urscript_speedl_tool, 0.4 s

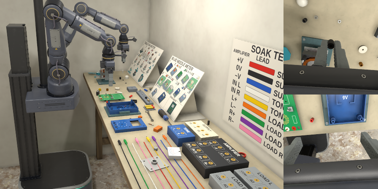R -169 478 1553, 0 100 0, 29 0 -96, 110. L -116 476 2071, 0 100 0, 38 0 -93, 12. Base. Camera 646, 1 34 94, 100 -3 0

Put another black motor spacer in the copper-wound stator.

speedl(in_tool([0.000, 0.000, 0.000, 0.00, 0.00, 0.00]), a=5) # right
rq_move(0) # right
speedl(in_tool([-0.198, -0.105, -0.087, 0.00, 0.00, -0.06]), a=5) # left
rq_move(254) # left
set_base([0.000, 0.000, 0.000])
